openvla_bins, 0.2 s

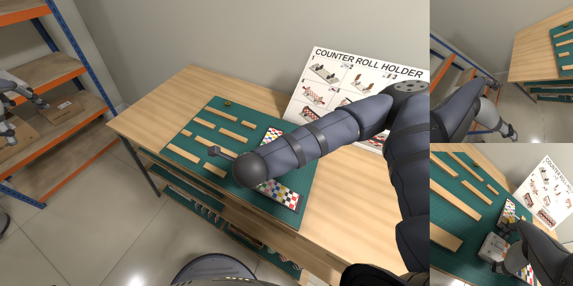R 121 103 570, 3 63 77, 53 -66 52, 60, tips 14 9 125, 24 84 125, 7 84 125, -10 43 56, -22 42 51. L -436 -52 410, 0 63 78, 6 78 -63, 96, tips 15 12 123, 23 -106 124, 6 -106 125, -10 -40 67, -21 -39 60. Base. Head -3 51. Camera 557, 0 -63 -78

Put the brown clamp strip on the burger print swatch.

128 128 128 128 128 128 166 128 128 128 128 128 128 128 128 128 128 127 131 128 127 130 128 128 128 128 128 128 255 128 128 128 128 128 128 128 128 128 128 128 128 128 128 128 128 128 128 128 128
